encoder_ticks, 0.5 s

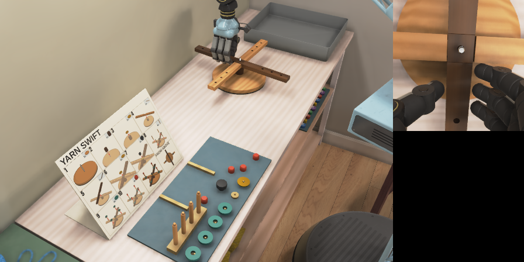R joints 12 61 18 72 -20 53 -92, 862 -28 96, -7 0 -100, -21 98 2, 39, tips 0 -32 176, 30 30 178, 0 30 178, -30 30 178. Torso joints 580. Base. Camera -171 1125 1006, 55 -52 -65, -69 -73 -1
2186,2747,2252,2872,1825,2655,1000,39,0,-32,176,30,30,178,0,30,178,-30,30,178,580,0,0,2048

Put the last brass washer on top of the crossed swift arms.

2187,2738,2253,2874,1826,2662,999,43,0,-34,176,30,33,178,0,32,178,-30,33,178,580,0,0,2048
